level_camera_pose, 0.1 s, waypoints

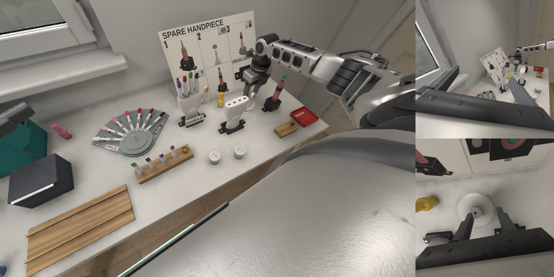R 190 477 564, -3 100 5, 82 0 57, 52. L -314 145 182, 41 7 91, 83 38 -41, 110. Base. Head -33 56. Camera 525, 0 83 56, 100 0 0
R547619391497600505582500557052 L421536296541507591583538459110 B500500500 E500500

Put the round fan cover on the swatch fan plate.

R545619388496600504573500569052 L421536295 E504498
